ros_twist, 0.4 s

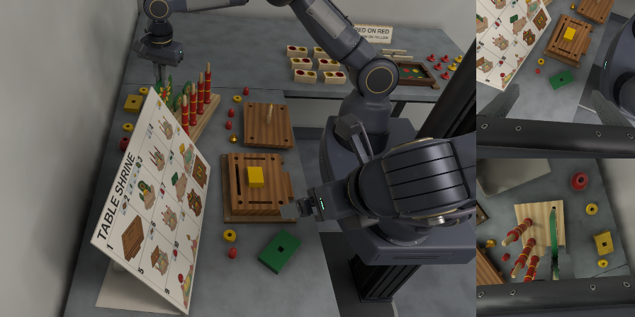R 630 -244 985, 0 0 -100, 93 -36 0, 7. L 333 274 1125, 17 -50 -85, -95 -31 0, 110. Base. Camera 532 621 1587, -11 -69 -72, -99 6 10

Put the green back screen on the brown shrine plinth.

right_twist: {linear: {x: -0.032, y: 0.035, z: 0.214}, angular: {x: 0.00, y: 0.00, z: 0.08}}
right_gripper: {position: 0.000}
left_twist: {linear: {x: 0.000, y: 0.000, z: 0.000}, angular: {x: 0.00, y: 0.00, z: 0.00}}
left_gripper: {position: 0.110}
cmd_vel: {linear: {x: 0.000, y: 0.000}, angular: {z: 0.000}}
